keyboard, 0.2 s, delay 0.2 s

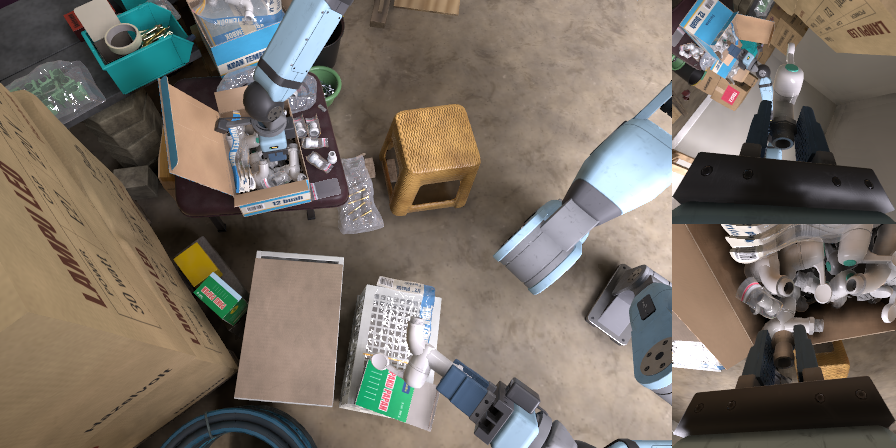R -137 844 512, 0 100 0, -19 0 98, 23. L 153 607 20, -76 13 63, -36 -90 -25, 28. Camera 1311, 0 93 37, 100 0 0

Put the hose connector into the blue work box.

R> f19 s1 x23 L> x28
